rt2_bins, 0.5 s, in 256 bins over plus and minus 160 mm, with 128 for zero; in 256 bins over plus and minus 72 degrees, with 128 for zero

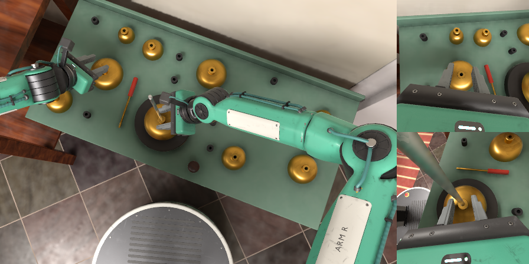R 541 13 79, -8 64 -76, 99 11 -1, 36. L 676 204 95, 54 -36 -76, -56 -83 0, 38. Base. Camera 368 -99 1081, 14 1 -99, 9 -100 1

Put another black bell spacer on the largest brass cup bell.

0 127 93 135 128 128 128 172 128 128 128 128 128 128 166 128 128 128
